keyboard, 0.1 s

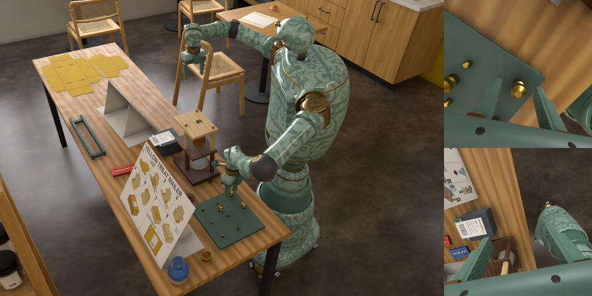R -101 944 1653, 0 100 0, 84 0 54, 79. L 93 1252 1172, 1 100 -1, 60 0 80, 48. Base. Camera 1292, 3 65 76, 100 -4 0

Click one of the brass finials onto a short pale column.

L> f1
